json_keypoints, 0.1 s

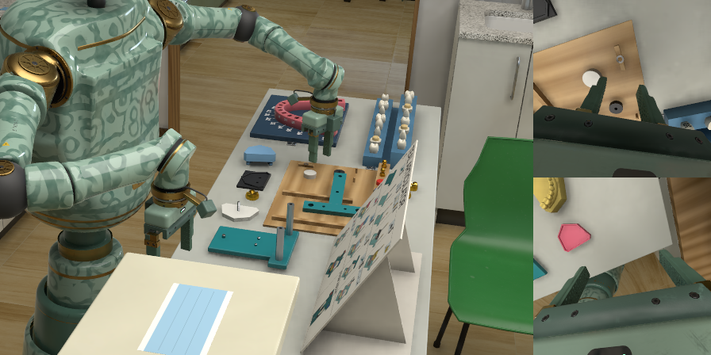R 381 -278 121, 0 0 -100, 0 -100 0, 110. L 413 444 49, 0 0 -100, 30 95 0, 48. Base. Camera 1062 -1510 974, -34 83 -44, 92 40 4
{"right": {"points": [381.2, -278.1, 240.8, 381.1, -213.1, 120.8, 381.1, -343.1, 120.8]}, "left": {"points": [412.3, 444.1, 168.9, 422.9, 476.4, 49.0, 402.7, 411.9, 48.8]}, "base": [0.0, 0.0, 0.000]}

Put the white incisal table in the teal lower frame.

{"right": {"points": [381.2, -278.3, 240.7, 381.2, -213.3, 120.8, 381.2, -343.3, 120.7]}, "left": {"points": [410.5, 415.2, 170.5, 416.6, 449.2, 50.7, 403.7, 382.8, 50.3]}, "base": [0.0, -0.1, 0.000]}
